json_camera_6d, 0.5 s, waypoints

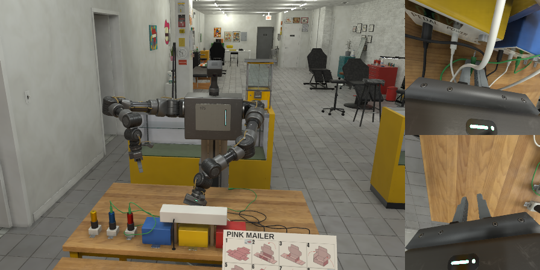R -346 192 1880, 14 93 33, 27 29 -92, 22. L -71 425 1673, -35 93 -11, -93 -36 -2, 10. Base. Camera 943, 0 -96 -30
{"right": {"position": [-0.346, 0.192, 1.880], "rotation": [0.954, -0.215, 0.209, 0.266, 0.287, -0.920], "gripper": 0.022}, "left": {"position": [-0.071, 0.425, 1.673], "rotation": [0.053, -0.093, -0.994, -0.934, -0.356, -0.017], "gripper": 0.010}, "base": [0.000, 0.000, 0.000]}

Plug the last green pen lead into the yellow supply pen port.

{"right": {"position": [-0.346, 0.192, 1.880], "rotation": [0.954, -0.215, 0.209, 0.266, 0.287, -0.920], "gripper": 0.022}, "left": {"position": [-0.071, 0.432, 1.667], "rotation": [0.049, -0.084, -0.995, -0.934, -0.357, -0.016], "gripper": 0.000}, "base": [0.000, 0.000, 0.000]}
